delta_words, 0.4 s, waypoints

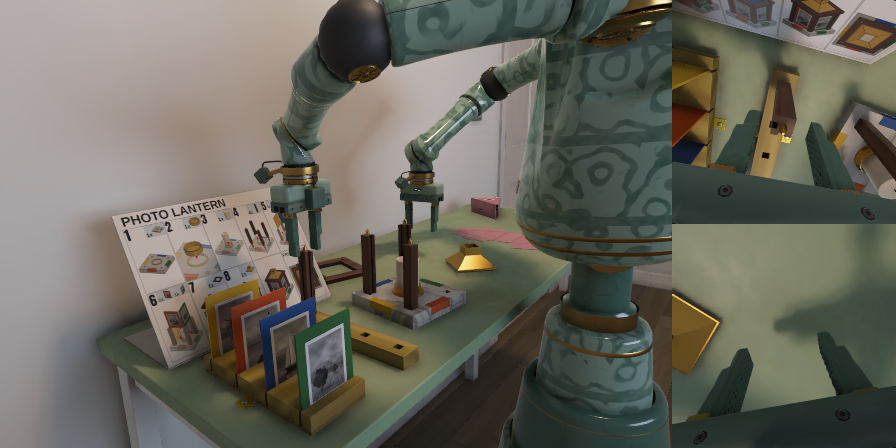R 225 308 1239, -1 100 -1, -81 0 59, 62. L -69 232 819, 0 100 1, 67 -1 75, 44. Base. Camera 394, -1 23 97, 100 5 0

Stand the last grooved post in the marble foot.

R right 0 L down 21 B500500500
